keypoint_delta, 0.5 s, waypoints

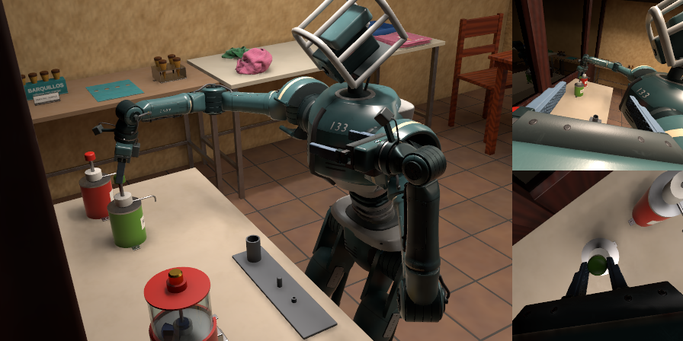R -452 724 1465, -28 96 -4, -14 0 99, 33. L 141 451 1027, -66 7 75, 75 8 66, 110. Base. Camera 1751, -2 44 90, 100 5 0

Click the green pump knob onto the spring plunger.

R500507500499501509502501493 L500500500
